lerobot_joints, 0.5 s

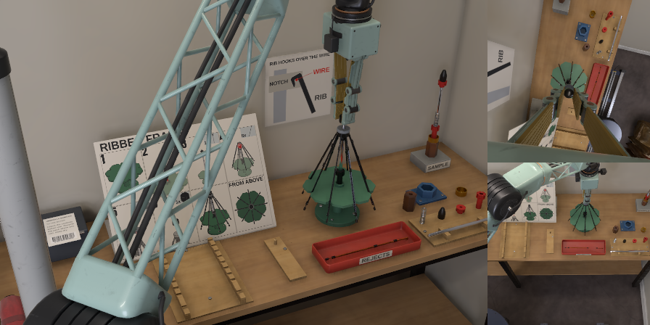R joints -43 52 64 0 65 -141, 748 669 308, 0 0 -100, 8 -100 0, 24. Torso joints 162. Camera 8 -562 1036, 31 80 -52, 93 -37 -1
{"j1.pos": -43.0, "j2.pos": 51.7, "j3.pos": 63.6, "j4.pos": -0.1, "j5.pos": 64.7, "j6.pos": -141.3, "grip.pos": 13, "t1.pos": 162.2}

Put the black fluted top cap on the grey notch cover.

{"j1.pos": -43.0, "j2.pos": 52.1, "j3.pos": 64.0, "j4.pos": -0.1, "j5.pos": 64.0, "j6.pos": -160.6, "grip.pos": 0, "t1.pos": 162.2}
